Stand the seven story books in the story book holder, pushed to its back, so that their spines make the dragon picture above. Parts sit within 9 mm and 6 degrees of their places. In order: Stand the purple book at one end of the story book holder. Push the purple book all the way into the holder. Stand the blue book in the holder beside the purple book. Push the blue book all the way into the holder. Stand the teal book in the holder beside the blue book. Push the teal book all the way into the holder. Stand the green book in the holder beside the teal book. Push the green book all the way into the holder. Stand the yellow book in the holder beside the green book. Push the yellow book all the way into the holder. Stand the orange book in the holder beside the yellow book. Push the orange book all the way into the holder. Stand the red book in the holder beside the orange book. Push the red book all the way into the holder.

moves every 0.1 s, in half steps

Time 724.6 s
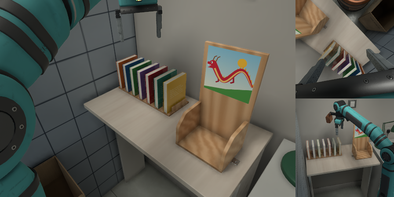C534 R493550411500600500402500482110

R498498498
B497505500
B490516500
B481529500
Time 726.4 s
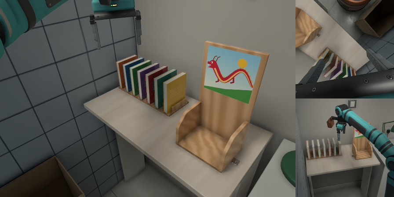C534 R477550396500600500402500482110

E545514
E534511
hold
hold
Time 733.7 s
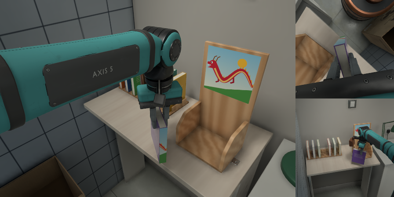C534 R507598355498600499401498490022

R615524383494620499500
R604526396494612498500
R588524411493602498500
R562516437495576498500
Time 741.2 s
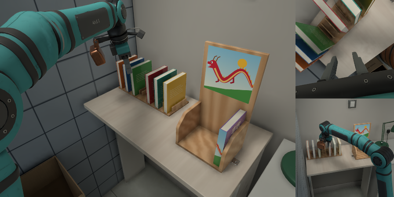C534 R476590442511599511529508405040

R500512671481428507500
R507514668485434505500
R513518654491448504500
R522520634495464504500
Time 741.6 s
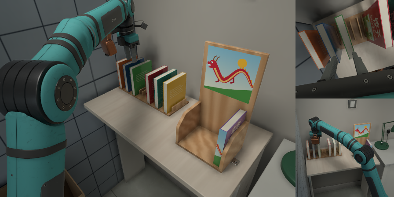C534 R477592470505600504563500422040

R524516594
R520510556
R512504522
hold
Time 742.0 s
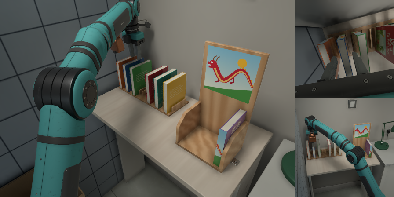C534 R481595483503600503569500428040

hold
hold
R499498499
hold
R499504499
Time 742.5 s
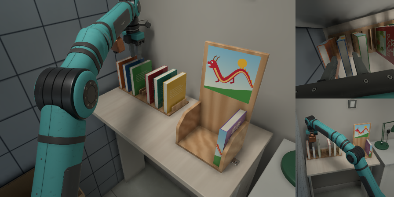C534 R481595483503600504569500428040

R499522499
R499540499
R499554499
R497552497
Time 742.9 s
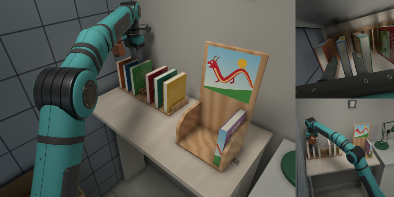C534 R481601484503600504569500428040

R497538497
R497518497501498499460
hold
hold
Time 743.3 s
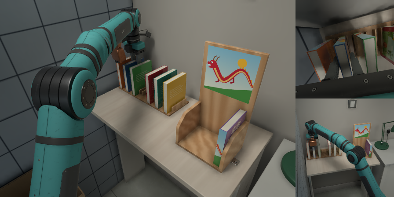C534 R481606484504600504570500428022

R499496499500500500500
R499494499
R497486497
R490472487
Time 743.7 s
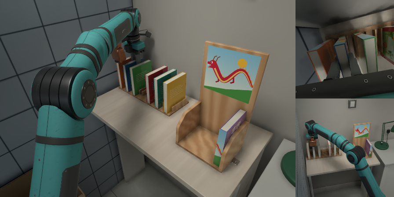C534 R481606484504600504570500428022

R473452471
R450442449
R424448426
R405464408500502500500
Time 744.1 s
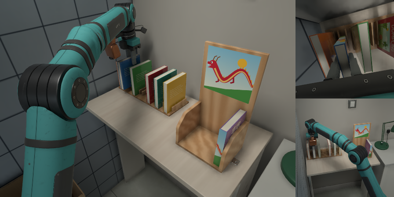C534 R474599477504600504570500428022

R399480397499504501500
R404490383499514501500
R420494366500534503500
R442496341500556503500
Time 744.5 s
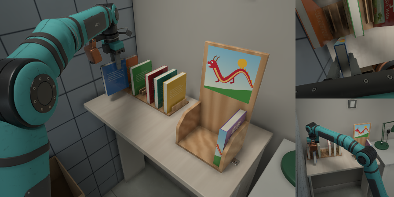C534 R458597459504600504564500423022

R465494316501578506500
R488494301500590507500
R505494297499596506500
R526496308500598506500
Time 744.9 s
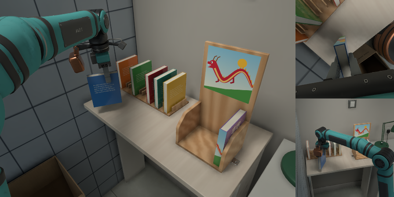C534 R454597427503600503520502402022

R553496331499598504500
R576496354498598504500
R595496373498598504500
R605496380497598505500
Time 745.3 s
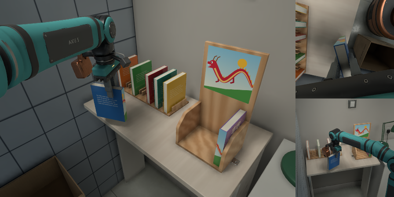C534 R465597400501600501463502407022

R609494384499598503500
R609494384497598502500
R608494384497600500500
R608496385497600500500
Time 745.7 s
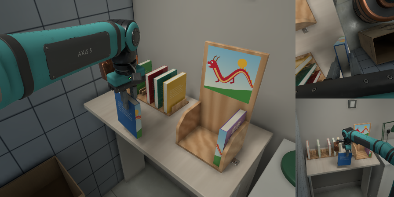C534 R483597381499600500418499443022

R610496384497598500500
R610498385497598501500
R611502385496598501500
R611510387494598499500
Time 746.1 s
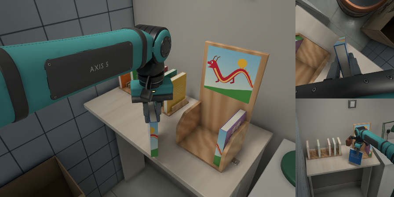C534 R502598361498600499400498498022

R611518387494598498500
R606524392494594499500
R594526404495590497500
R575520426495574498500
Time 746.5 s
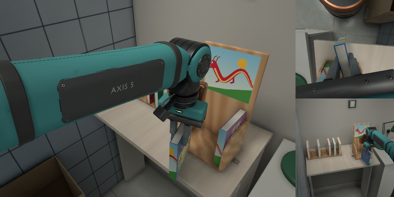C534 R519602343496600497414498552022

R548512452496552498500
R528504474499530498500
hold
hold
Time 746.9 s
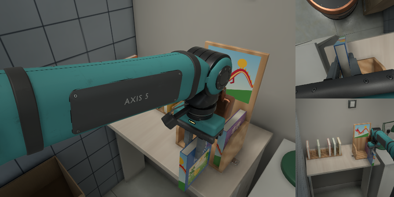C534 R526604337496600497429500571022

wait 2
R499496499500500500500
hold
R500496500
R504496504
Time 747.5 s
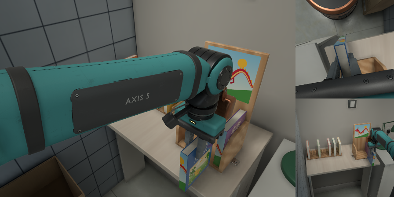C534 R526604337496600496430500571022

R513496513
R528496525
R543498537499500499500
R555502546
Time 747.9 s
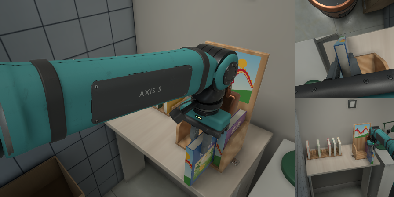C534 R531604342496600496430500571022

R558504549497500497500
R555504549
R547504541
R531500528
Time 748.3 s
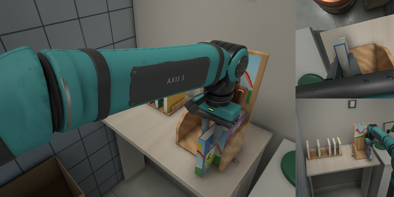C534 R540606350497600495430501571022

R517496514
hold
R501498499500500497512
hold
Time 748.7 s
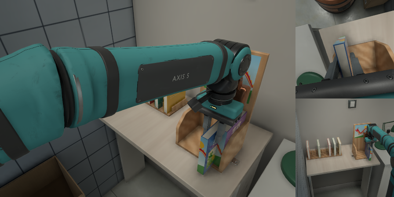C534 R542606351497600495430501571034

hold
R499498499500500500500
R494498494501500499500
R486498486506500494500
R470498470515500484500
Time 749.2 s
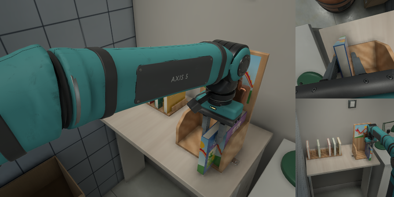C534 R542606351498600495430502571034

R453502454530500473500
R439504439541500462500
R442516442552500450500
R456532456562500440500
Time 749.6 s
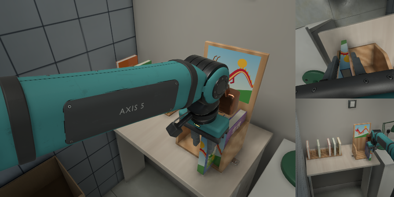C534 R534607344514598512430501571034

R474548475567498434500
R486554489567498434500
R494548494556500443466
R499532496541502459500
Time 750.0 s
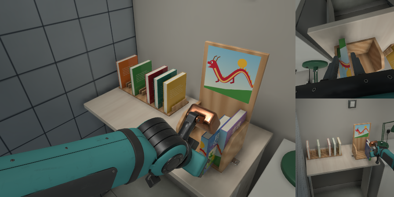C534 R529616340548572549429500571021

R506518497524502476500
R513508504
R526502520
R541500538
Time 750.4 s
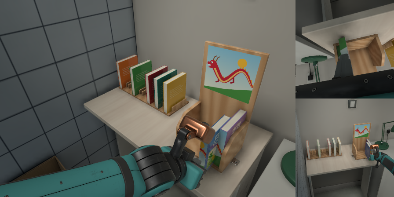C534 R531618341556561556430500571000

R556498552
R563498559
R556498552
R541498541
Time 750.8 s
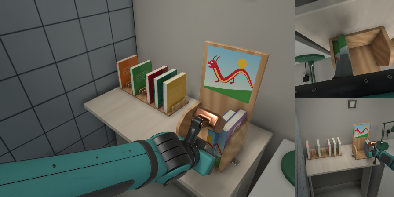C534 R540618350556562555430500571000

R524498524
hold
hold
hold
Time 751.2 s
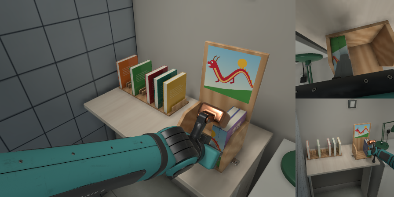C534 R543618353556562556430500571000

R496494493499500499500
R487486485497496497500
R466464472487486487500
R446444463475472477500
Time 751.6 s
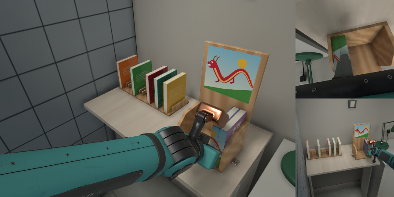C534 R542616351556562555428503569000

R430426479453452465500
R422418505436436458540
R417416540422422457500
R414416563415414460500
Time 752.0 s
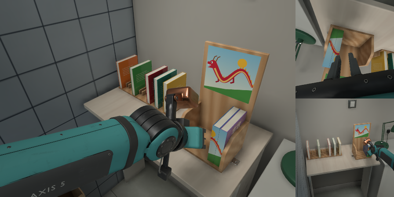C534 R529604351552567552415538536032

R412420579414408467500
R411428584416404472500
R414448588420398478500
R419468596424394483500
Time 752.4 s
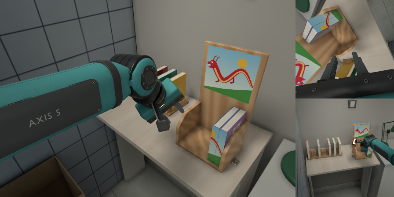C534 R516593362543580542421555474040

R440486616429390487500
R463496638433388492500
R488502658439388497500
R504504667445390501500
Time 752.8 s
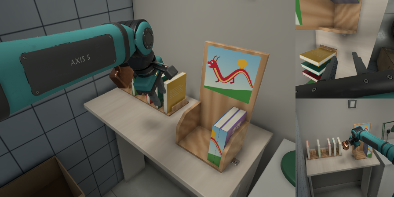C534 R507590385526593525470533411040

R516504670453394505500
R519504667459396507500
R523506666466398508500
R525512667473402508500
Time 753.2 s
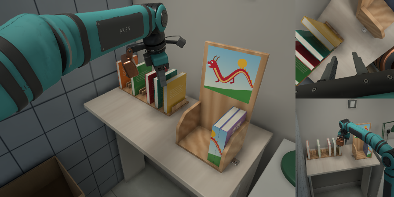C534 R509590410513598513521510403040

R530516665479410508500
R535520648486432507500
R537520621492456505500
R530514578497478500500
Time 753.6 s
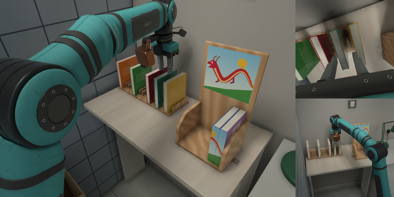C534 R516594440504600504566500425040

R522508541
R510500515
hold
R500498500
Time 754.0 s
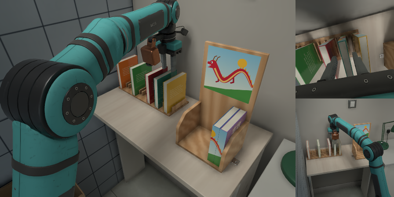C534 R518595445504600503569500428040

hold
hold
R500514497
R500534497
R500552497
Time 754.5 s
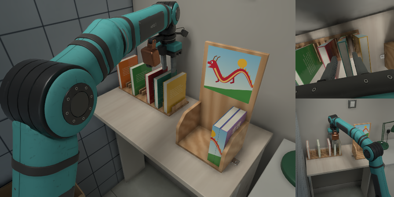C534 R519596445504600504569500428040

R499556499
R499544499
R497526497500500500460
R499510496
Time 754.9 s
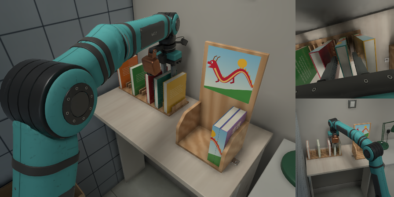C534 R519606445504600503569500428039

hold
hold
R499496499
R497490497500500500500
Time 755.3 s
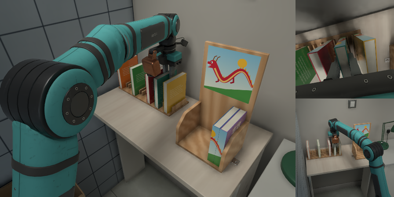C534 R519606445504600504569500428022

R494480494
R478460479
R461444460
R432444435500504500500
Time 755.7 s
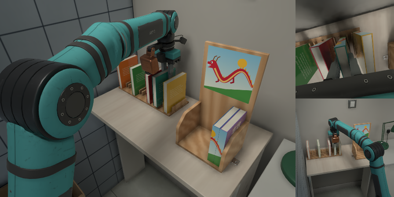C534 R516602443504600504569500428022

R413456414500510500500
R398474401500532503500
R399486391502558504500
R409494379500586506500
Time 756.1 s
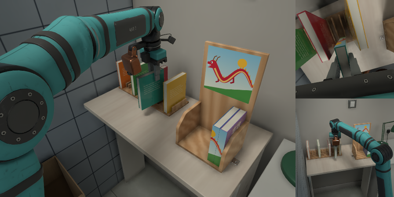C534 R503597430504600504561500421022

R423496361500604507500
R444496338499616506500
R461494323500620506500
R476496315499622506500
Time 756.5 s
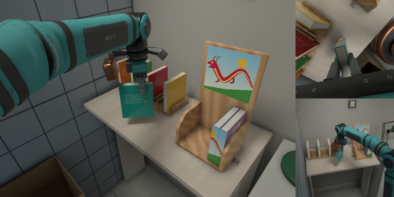C534 R491597406503600502505502400022

R489496318498620506500
R514496339497620505500
R540496362497620503500
R564496385497622502500
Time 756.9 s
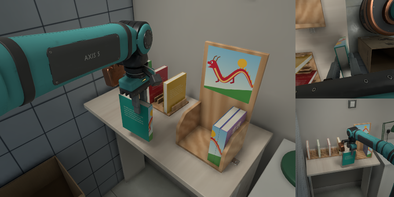C534 R491597374500600500432500427022

R578498398497622503500
R584502405496622502500
R587506407496620500500
R588516407494620500500
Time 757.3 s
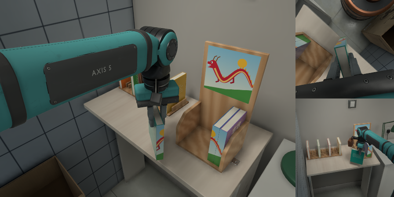C534 R503598360498600499402498481022

R586522410494620499500
R578526420494614498500
R568524433495602497500
R547518453495576498500
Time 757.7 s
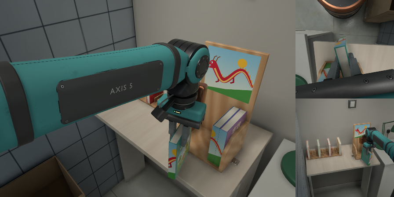C534 R518603344496600497416499554022

R528510473497548499500
R513502487499522498500
hold
hold
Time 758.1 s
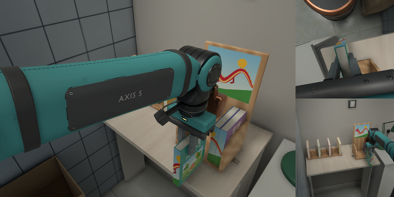C534 R522605340496600496429500571022

hold
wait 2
R503496503
R508496508
R523496523
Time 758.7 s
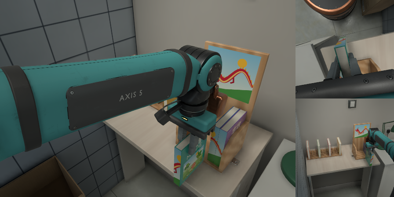C534 R522604341496600496429500571022

R537496534
R551500545499500499500
R561504549497500497500
R559506551
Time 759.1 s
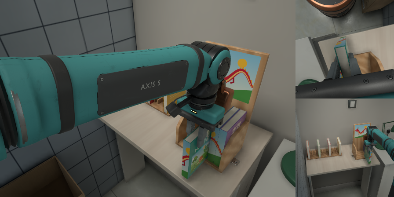C534 R530605348497600495429501571022

R554504548
R538500535
R524498521
hold
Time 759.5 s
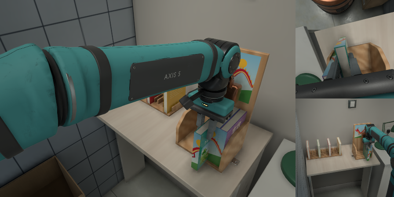C534 R538606355497600495429501571022

R503498500500500497512
hold
hold
R499498499
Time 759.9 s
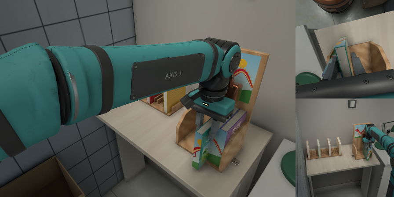C534 R538606355498600495429502571034

R497498497
R490498490504500496500
R477498477511500489500
R460500460525500477500
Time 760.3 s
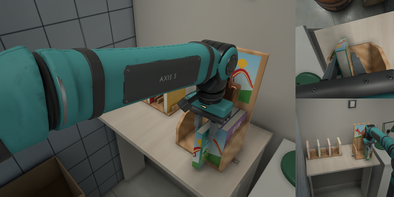C534 R536606354501600498429502571034

R445502445538500465500
R442512442549500453500
R453528453559500443500
R469544469566500436500
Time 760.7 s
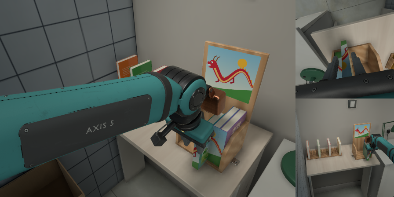C534 R528608346523595522430501571034

R484554485568500435500
R493550493562500440466
R497536497545500455500
R503522497528500472500
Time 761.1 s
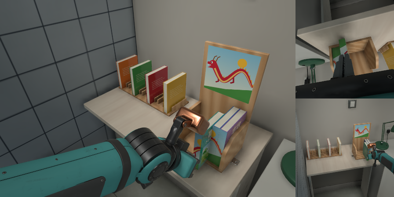C534 R526617344553566553429500571000

R510510504514500486500
R520504514
R534500531
R548498545
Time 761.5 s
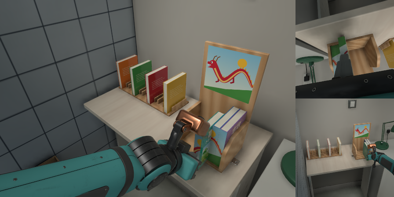C534 R530618347556562556429500571000

R558498555
R557498554
R545498542
R530498527
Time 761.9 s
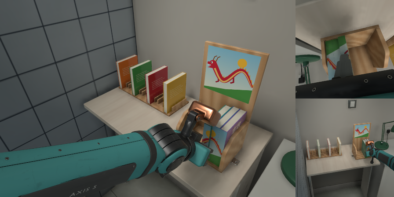C534 R538618355556562556429500571000

hold
hold
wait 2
R494494494
R486486486497498497500
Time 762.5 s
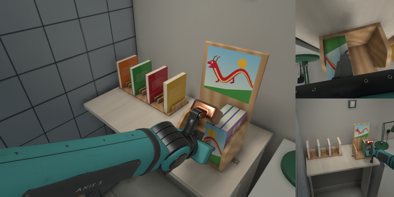C534 R540618357556562556429500571000

R465466473489488489500
R443444466477476480500
R424426485459458470500
R414418515444444462500
